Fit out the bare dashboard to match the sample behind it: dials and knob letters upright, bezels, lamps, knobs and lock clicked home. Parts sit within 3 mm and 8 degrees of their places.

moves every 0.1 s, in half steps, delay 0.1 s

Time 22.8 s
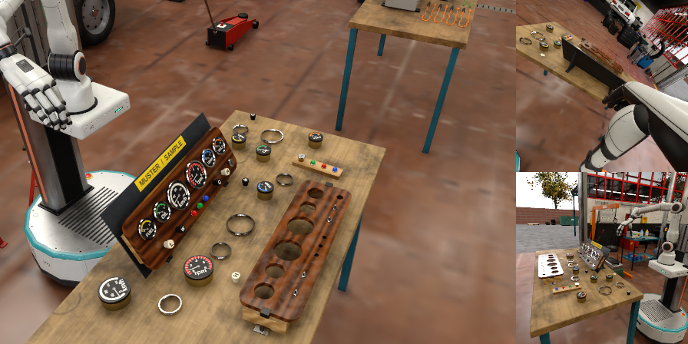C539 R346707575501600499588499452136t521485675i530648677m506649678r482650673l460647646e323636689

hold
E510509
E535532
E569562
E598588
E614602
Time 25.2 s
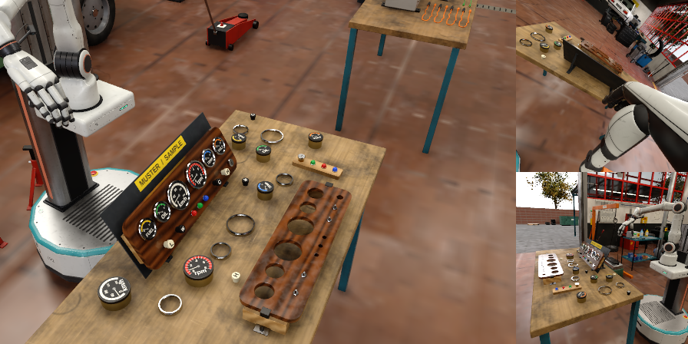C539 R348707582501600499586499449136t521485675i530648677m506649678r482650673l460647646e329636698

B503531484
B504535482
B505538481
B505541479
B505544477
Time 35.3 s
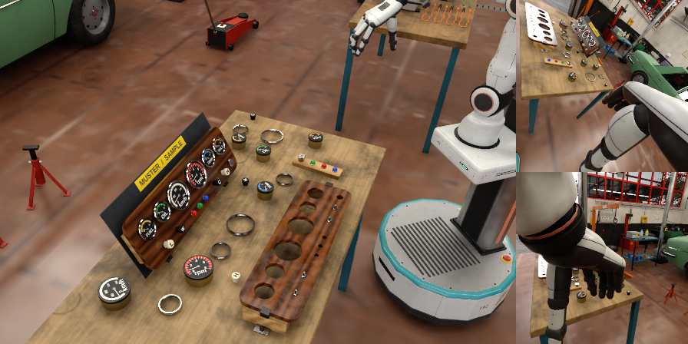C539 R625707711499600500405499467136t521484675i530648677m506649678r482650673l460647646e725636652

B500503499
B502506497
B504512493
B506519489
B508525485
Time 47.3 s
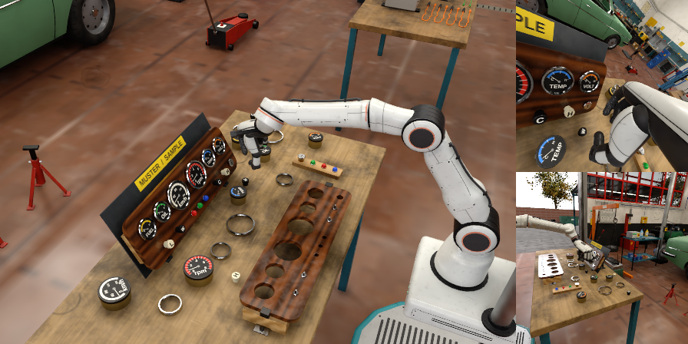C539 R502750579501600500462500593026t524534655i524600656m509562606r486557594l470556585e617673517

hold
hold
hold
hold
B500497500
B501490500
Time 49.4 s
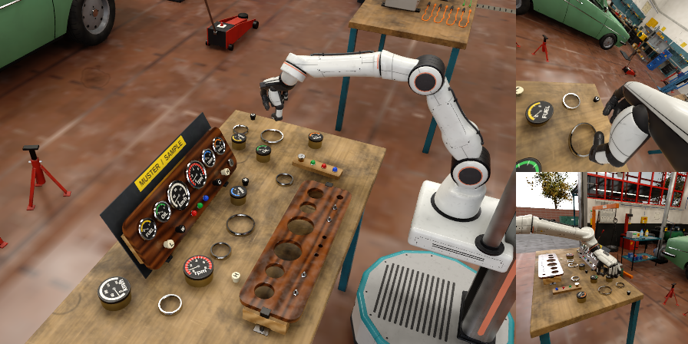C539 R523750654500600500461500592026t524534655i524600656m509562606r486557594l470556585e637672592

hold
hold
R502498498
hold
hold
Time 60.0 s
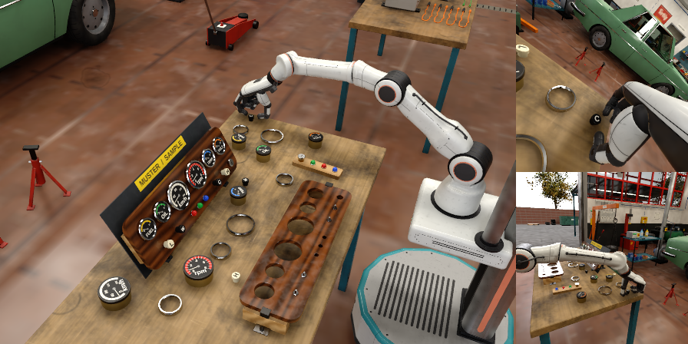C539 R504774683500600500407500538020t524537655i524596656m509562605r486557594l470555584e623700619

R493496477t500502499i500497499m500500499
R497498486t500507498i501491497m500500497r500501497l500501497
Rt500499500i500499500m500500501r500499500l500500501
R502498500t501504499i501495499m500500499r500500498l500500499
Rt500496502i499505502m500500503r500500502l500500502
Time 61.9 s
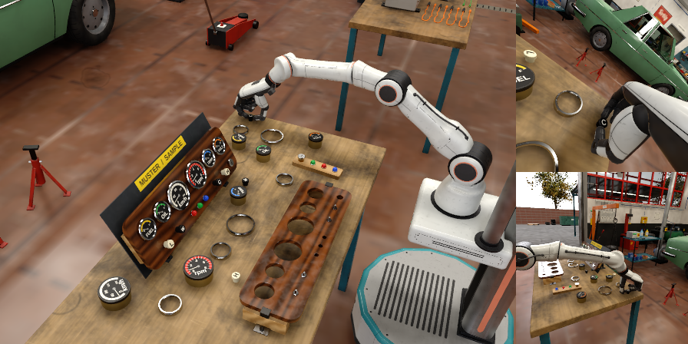C539 R502774680500600500408500538010t524544655i525588657m509561606r486557594l470556585e622699617

Rt501508497i502491496m500499495
Ri501493497m500500495r500500496l501501496
Rm500500495r500500496l501501496
Ri501494498m500500495r500500496
Rm500500496r500501496l500501497
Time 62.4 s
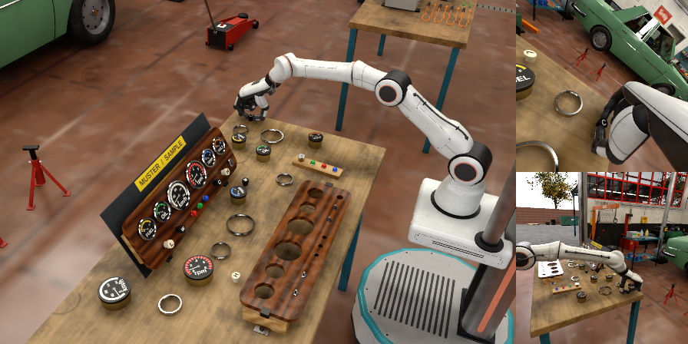C539 R502774680500600500408500538007t525545654i525585656m509561598r486557588l470557579e622699617

Rm500500496r500501496l500501497
Ri501493497m500500496r499501496l500501497
R503484495m500500496r499501496l500501497
R506460488
R515446466500502500500m500501497r500502498l500501498
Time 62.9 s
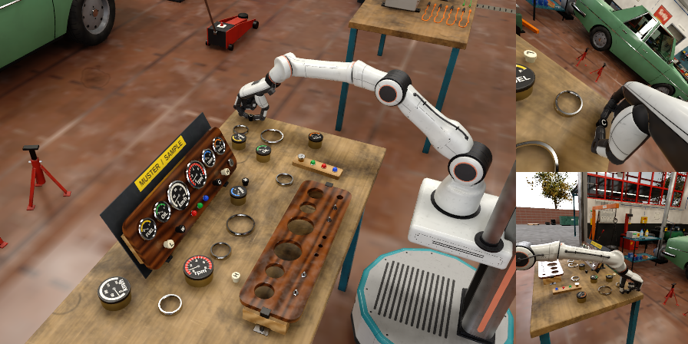C539 R503772680500600500408500538007t525545654i525585656m509561592r486558582l470558574e623697616

R528452434500508500500
R537464409500510500500m500502498r500502498
R540472398500508500500
R542478398500508498500
R541480400499508496500
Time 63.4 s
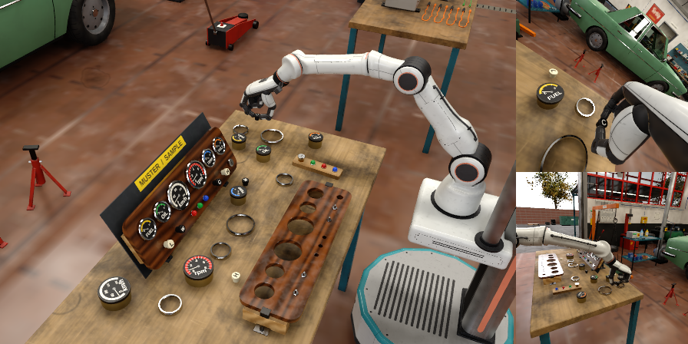C539 R511761659498600500411498545008t525545654i525585656m509563589r486560580l469559572e636676601

R541480400499508496500
R541478400500510498500
R541478400500510498500
R541480402499508496500
R541480400499508496500
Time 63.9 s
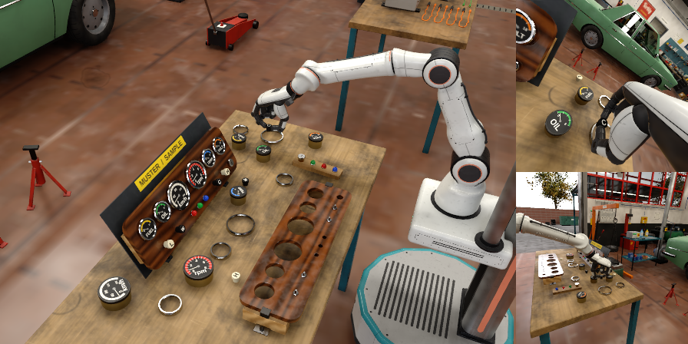C539 R522756632498600501415498553008t525545654i525585656m509563589r486560580l469559572e651664587

R541480400499508496500
R541482400499508496500
R541484400500510498500
R540486398498510498500
R541488400497508497500
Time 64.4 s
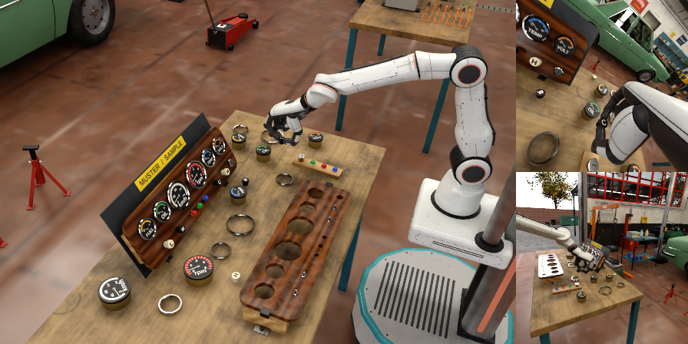C539 R533751604498600501420498560008t525545654i525585656m509563589r486560580l469559572e664658578

R541492400499508496500
R541494400500508498500
R541496400498508498500
R543496400497510497500
R542498398499510496500
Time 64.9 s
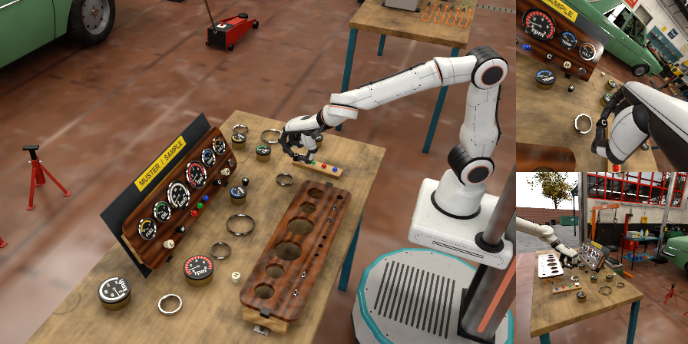C539 R545750577498600501426498567008t525545654i525585656m509563589r486560580l469559572e672657573

R541498400500508498500
R541498400498508498500
R541498400497508497500
R540500398499508496500
R540500398499508496500
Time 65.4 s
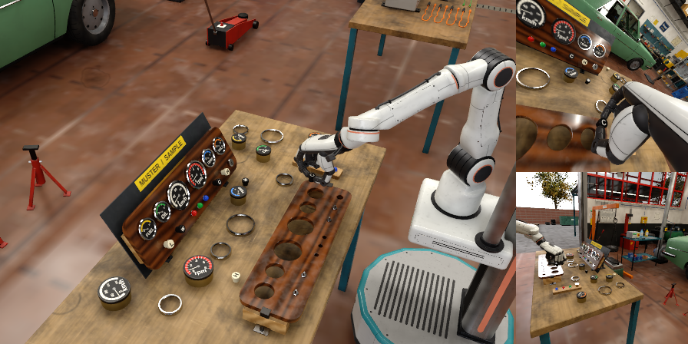C539 R556749549499600501432498573008t525545654i525585656m509563589r486560580l469559572e673657569

R540500398497510497500
R541502400498510498500
R533512421498508498500
R519528450
R509528477
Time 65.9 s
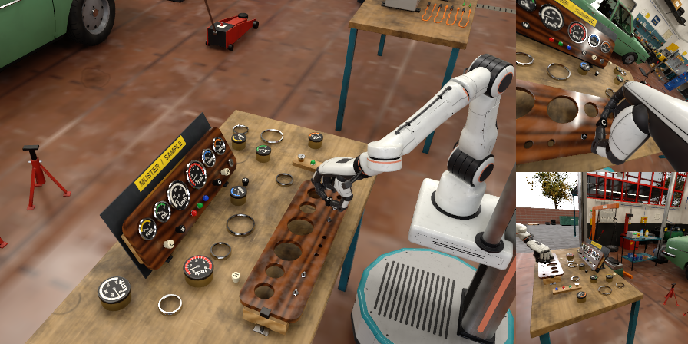C539 R566751525498600501439498579008t525545654i525585656m509563589r486560580l469559572e669658562

R505514493
hold
hold
hold
hold
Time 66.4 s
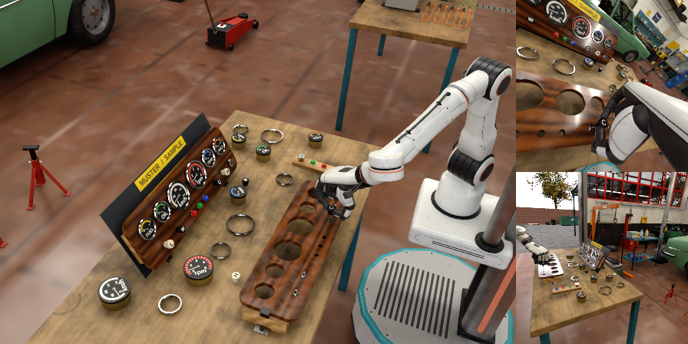C539 R567754523500600500438500579008t525545654i525585656m509563589r486560580l469559572e668659561

hold
hold
hold
hold
R501498504
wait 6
R500504492
R499508486
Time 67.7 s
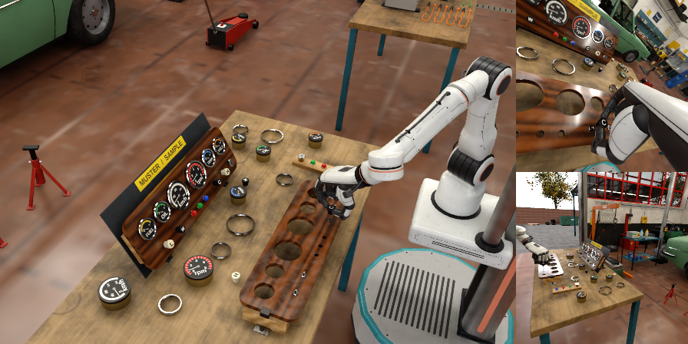C539 R566755522500600500438500579008t525545654i525585656m509563589r486560580l469559572e668659561

R499510488500498500500
R499510494
R500512498
R502512502
R502508502
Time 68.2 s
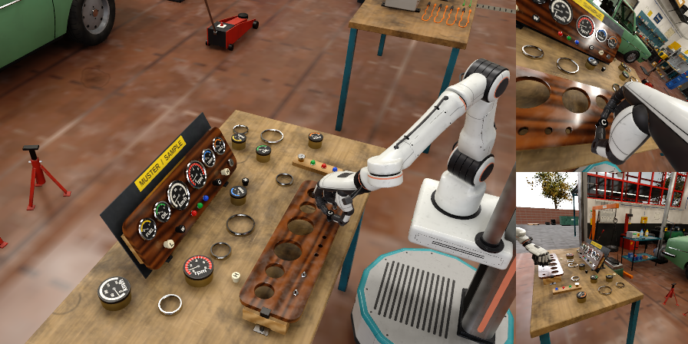C539 R566758520500600500438500578008t525545653i525585656m509563589r486560580l469559572e666659559

hold
hold
hold
R502514502t502512497i502489496m500500502r499500501l500500501
R502522502t502518493i503483492
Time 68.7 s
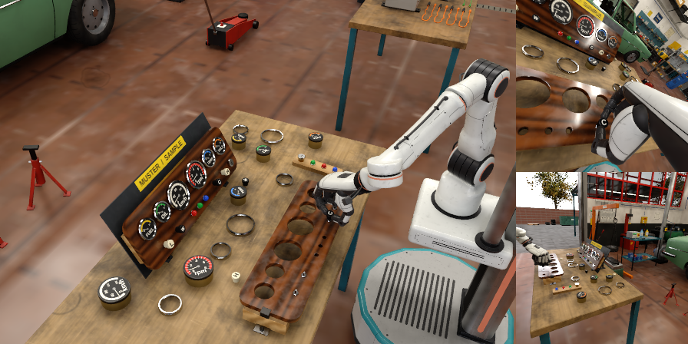C539 R566758520499600500438500578007t524546654i525585655m509563589r486560580l469559572e666659559

R504526501t503519492i504482491m500500501r500501500
R504522501t503519492i503481491m500500499r500501499l501500500
Ri503481491l501500499
hold
hold
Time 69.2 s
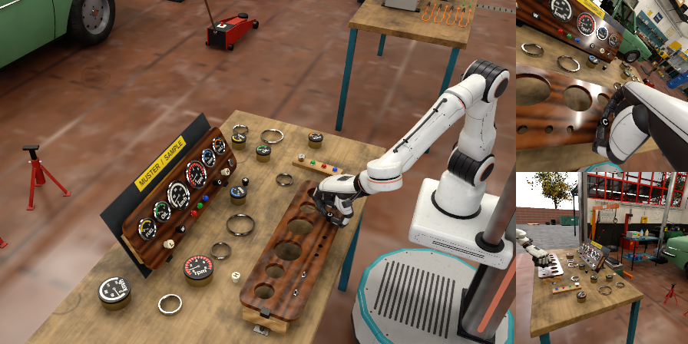C539 R566760520499600500438500578006t523547652i526585654m509563589r486561580l469559572e666660559

R502504502t503516495i503483493m500501499
R500492502t503514496i503485495
R500490500t503513496i503486495
Rt502512495i502487494
Rt502512495
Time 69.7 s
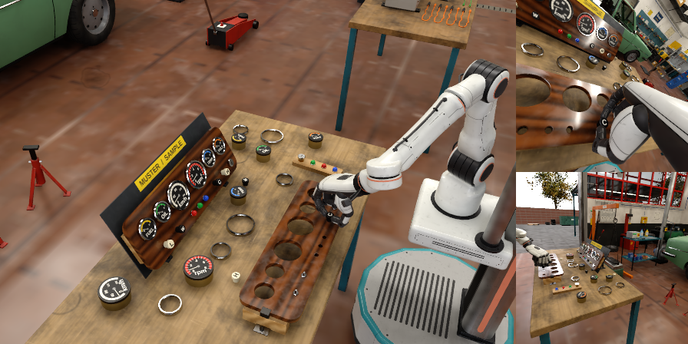C539 R566760521500600500438500578007t523547654i526585657m509564589r486561580l469559572e666660559

Ri501487494
Rt503511495
Ri502488494
Rt503511496
R500498502500506500500
R500500502500510500500
R500502502500510500500i502489495
R502502502500510500500
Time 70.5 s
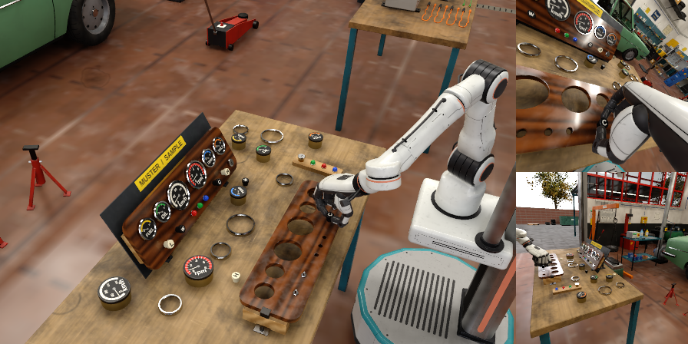C539 R566760521500600500441500581007t523546654i525585656m509564589r486561580l469559572e665660558

hold
R500502502
hold
hold
hold
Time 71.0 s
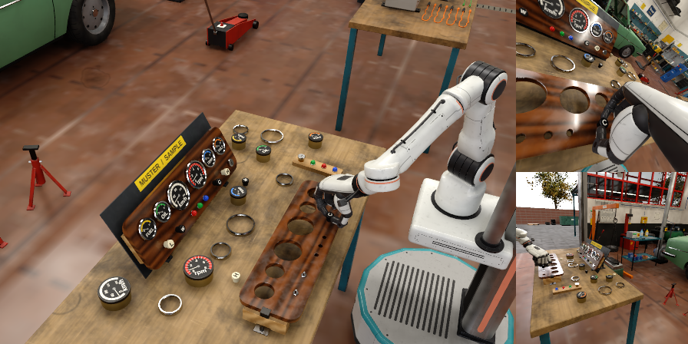C539 R566760521499600500444500583007t523546654i525585656m509564589r486561580l469559572e664660557

Rt501505498i501494498
Rt499500500i500499500
Rt500499500i500501500
Rt501499500i500502500
Rt501498500i500502500
Rt501497500i500503500
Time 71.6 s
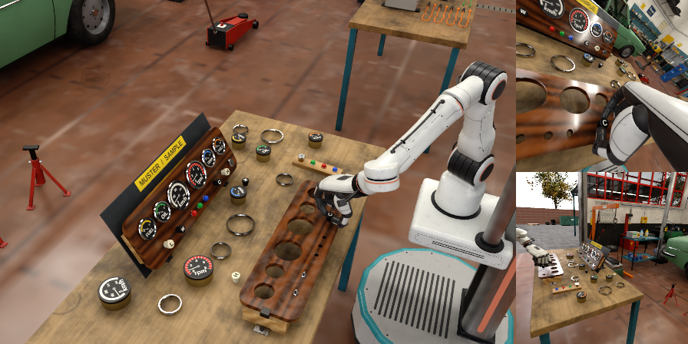C539 R566760521500600500444500583010t523544654i525587656m509564589r486561580l469559572e664660557

Rt500495501i499506500m500498506r500499502l501498504
Rt501496501i499505500m500497510r500497509l500498504
Rt501499500m500498512r500499507l501497508
Rt501500500m500500509r500499504l500499505
Rm500500506r500500503l500500504
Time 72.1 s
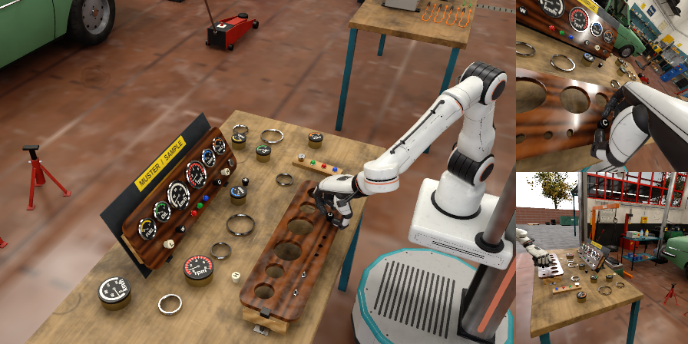C539 R566760521500600500444500583016t524540654i524593657m509561600r486559587l469556579e664660557

Rm500500504l500500502
Rr500500503l501500502
Rr500500503l501500502
Rr500500503l501500502
R502486502t500501500i500499500
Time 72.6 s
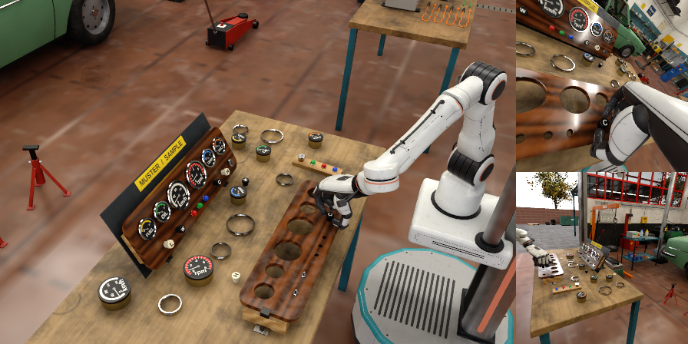C539 R566760521500600500444500583016t524540655i524593657m509561605r486558591l469556583e664660557

R502464502r500499502l501499501
R503456514500494500500l500499501
R506466536500486500500
R511484555500476500500
R513498567500468500500
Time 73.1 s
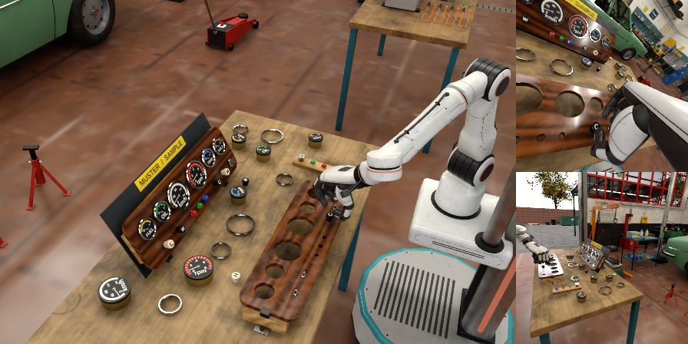C539 R567753526500600500438500578015t524541655i524593657m509561605r486557593l469555584e672657564

R515504573500466500500l501500500
R515506575500464500500
R516508576500464500500
R516508576500464500500
R516508576500464502500
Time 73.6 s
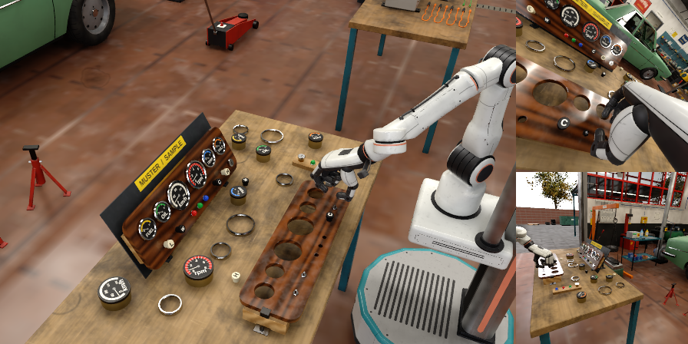C539 R570755546501600500415501553015t524541655i524593657m509561605r486557594l470555584e689655577

R516508578500466502500
R515508575500466500500
R514508571500468500500
R512506563500472502500
R510504553500478502500
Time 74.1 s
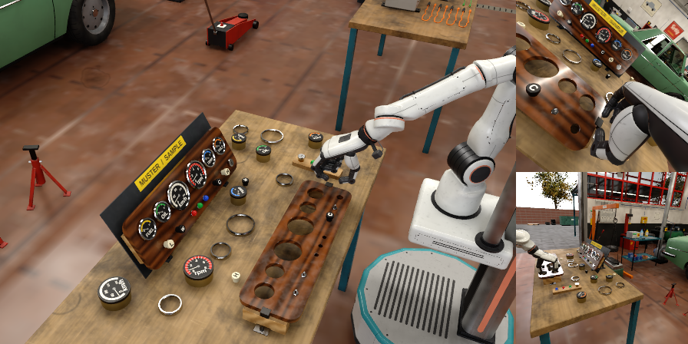C539 R573757565501600500402501522015t524541655i524593657m509561605r486557594l470555584e703657578

R508504543500482502500
R509504539500482500500
R509504541500482500500
R507504539500482500500
R507504539500482500500
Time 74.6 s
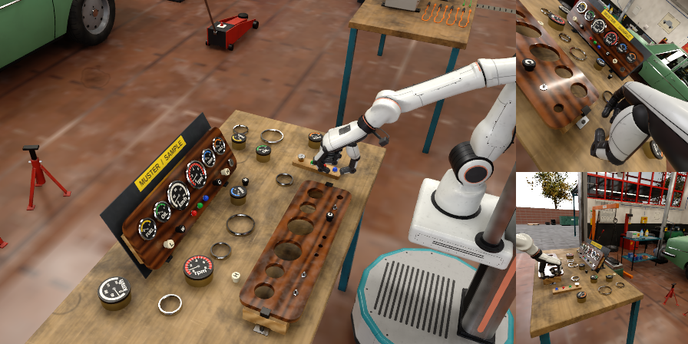C539 R575758577500600500400500503015t524541655i524593657m509561605r486557594l470555584e704657574

R507504539500482500500
R507504539500482500500
R509504537500484500500
R509504537500482500500
R507504537502482500500
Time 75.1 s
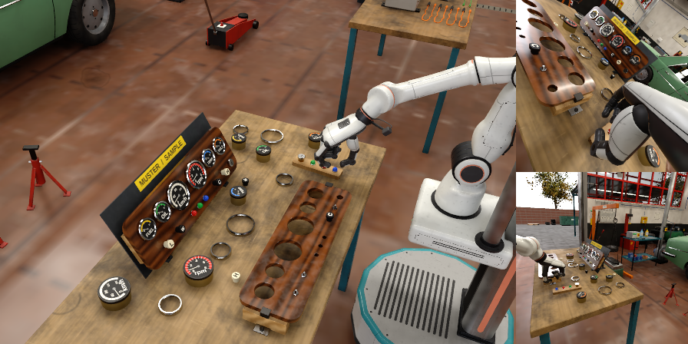C539 R577760588500600500401500486015t524541655i524593657m509561605r486557594l470555584e700657572

R507506539502482500500
R507506539500482500500
R506504534500486500500
R504502519500492498500
hold
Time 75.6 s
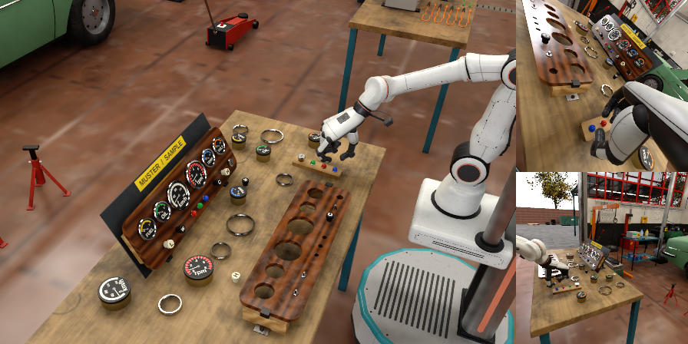C539 R578761597499600500404499471015t524541655i524593657m509561605r486557594l470555584e694656572

hold
hold
hold
hold
hold
R503520493
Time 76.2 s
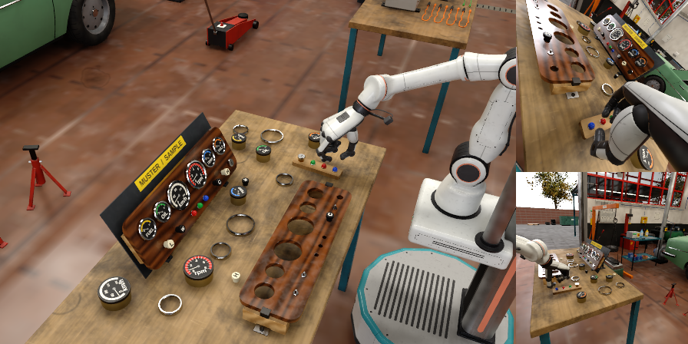C539 R578761597500600500405500470015t524541655i524593657m509561605r486557594l470555584e694656572

R503542485
R501548487
R501540496
R502522500
R502506500
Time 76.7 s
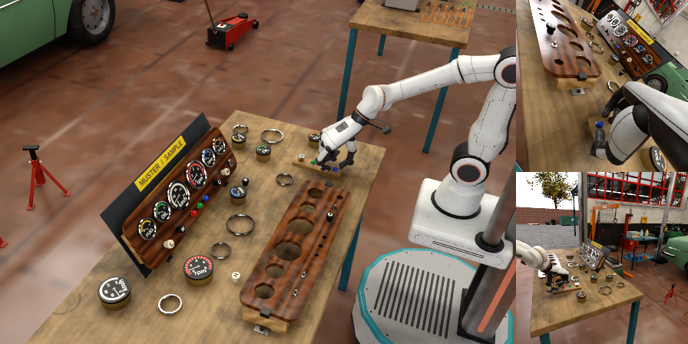C539 R579771595501600500405501470015t524541655i524593657m509561605r486557594l470555584e690655574

hold
hold
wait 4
Rt500504500i500495500
hold
Rt500504500i500495500
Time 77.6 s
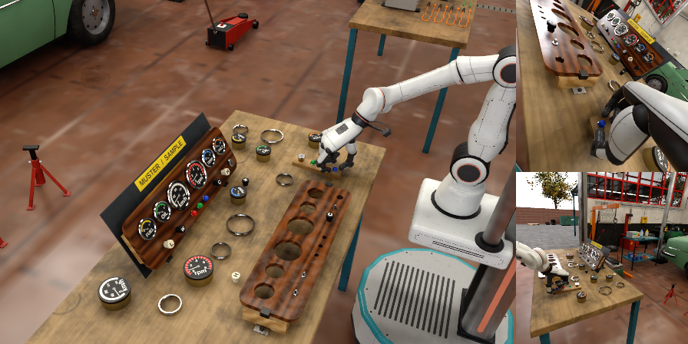C539 R579771595500600500405500470012t524543655i524590657m509561605r486557594l470555584e690655574

Rt500503500i501495500
Ri501495500
Rt500502500i501495500
Rt500503500i500495500
Rt500504500i500495500
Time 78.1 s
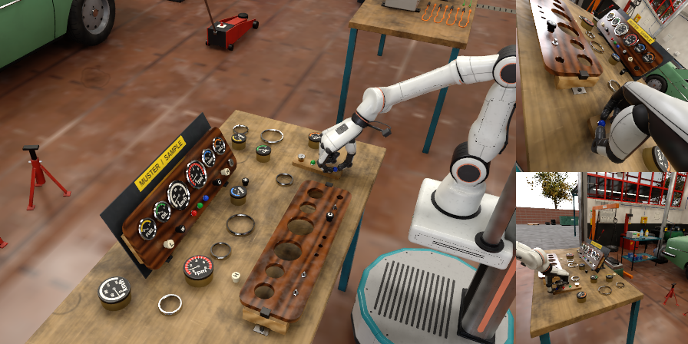C539 R579771595500600500405500470004t524547655i526583657m509561605r486557594l470555584e690655574

Rt500504500i500499500
Rt500501499i500498498
Rt501503498i501496497m500500497r500500497l500501498
Rt501505497i501493496m500499495r500500496l501500496
R502494502r500500496l501501496
R502482502i501493498m500500495r500500496l501501496
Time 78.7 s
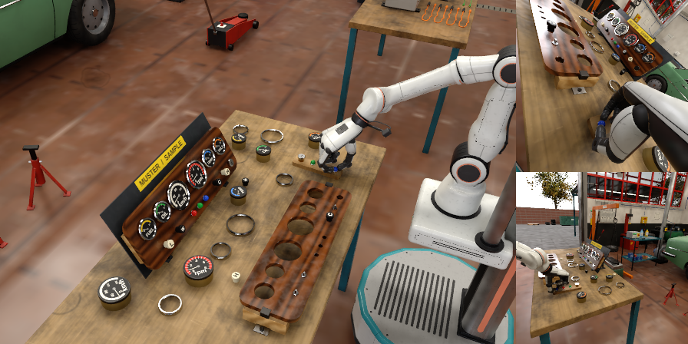C539 R579771595500600500405500470002t524548655i526582657m509561601r486557590l470556582e691655574

R500474500t500503499i501495499m500500495r500500496l501501496
R500470500i500496499r500501496l500501497
R500476500i501497498m500501496r500501496l500501497
hold
Rr499502498
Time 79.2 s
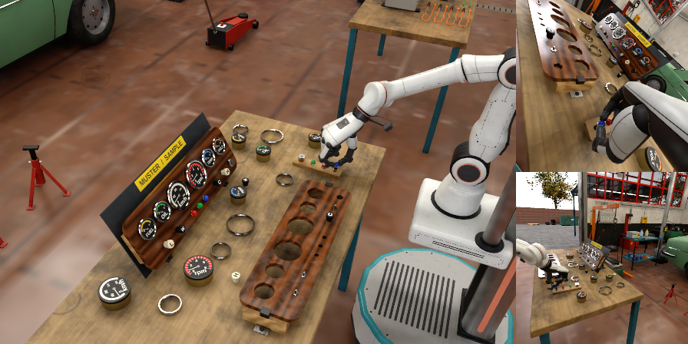C539 R579765595500600500405500470002t524548655i526581657m509562595r486558584l470558576e693656573

hold
hold
R500476492
R497456476500502500500
R490458447500510500500i500496498
